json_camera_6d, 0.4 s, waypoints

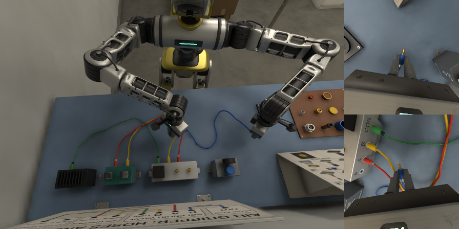R -2 84 722, -10 54 83, -68 -65 34, 14. L 374 89 725, 10 55 83, -69 64 -34, 14. Base. Camera 1670, -1 -38 -93
{"right": {"position": [-0.002, 0.084, 0.722], "rotation": [-0.726, 0.535, -0.432, -0.681, -0.646, 0.344], "gripper": 0.014}, "left": {"position": [0.374, 0.089, 0.725], "rotation": [0.715, 0.541, -0.443, -0.692, 0.636, -0.341], "gripper": 0.014}, "base": [0.000, 0.000, 0.000]}

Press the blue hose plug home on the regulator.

{"right": {"position": [0.054, 0.106, 0.720], "rotation": [-0.390, 0.755, -0.528, -0.920, -0.297, 0.255], "gripper": 0.000}, "left": {"position": [0.275, 0.096, 0.723], "rotation": [0.416, 0.740, -0.529, -0.909, 0.326, -0.259], "gripper": 0.000}, "base": [0.000, 0.000, 0.000]}
